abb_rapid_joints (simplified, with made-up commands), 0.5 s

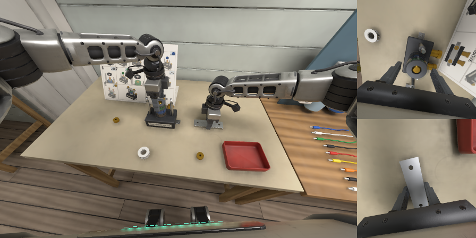R joints 85 35 -108 90 -95 69 -24, 467 -166 15, 0 0 -100, -99 16 0, 39. L joints 97 17 -104 77 -81 80 -41, 503 61 131, -1 0 -100, 99 -17 -1, 76. Torso joints 426. Base. Head -3 50. Camera 117 -3 474, 64 -3 -77, -5 -100 0
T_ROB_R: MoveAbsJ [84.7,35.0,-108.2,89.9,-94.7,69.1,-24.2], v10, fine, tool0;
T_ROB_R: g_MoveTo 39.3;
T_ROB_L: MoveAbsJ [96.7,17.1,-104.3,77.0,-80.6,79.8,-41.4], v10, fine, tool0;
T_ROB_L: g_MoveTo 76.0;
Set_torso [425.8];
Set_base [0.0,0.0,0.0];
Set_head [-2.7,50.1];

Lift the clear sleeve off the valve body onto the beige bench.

T_ROB_R: MoveAbsJ [84.6,35.0,-108.3,90.0,-94.8,68.9,-24.1], v10, fine, tool0;
T_ROB_R: g_MoveTo 29.3;
T_ROB_L: MoveAbsJ [94.9,17.0,-105.1,76.7,-81.9,78.0,-41.1], v40, fine, tool0;
T_ROB_L: g_MoveTo 36.0;
Set_base [0.1,-0.1,0.0];
